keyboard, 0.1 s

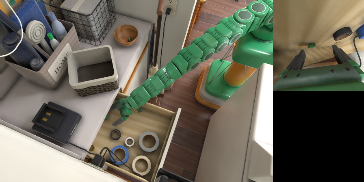R -163 1051 366, -73 61 -30, 30 -11 -95, 92. Camera 1104, -2 89 45, 100 3 0

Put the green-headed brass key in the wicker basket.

> a6 f3 w4 q1
